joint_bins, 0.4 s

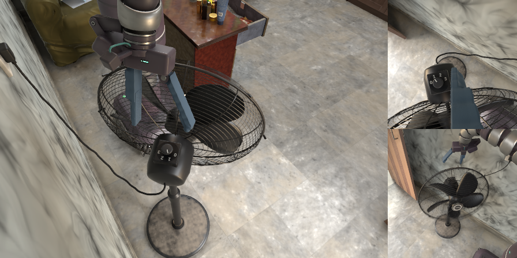R joints 35 22 -12 4 -4 27 -143, 739 -298 1052, 19 -27 -94, -76 -65 4, 116. Torso joints 230. Camera 1124 -399 1540, -48 33 -81, 55 84 1

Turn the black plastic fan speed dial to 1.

done
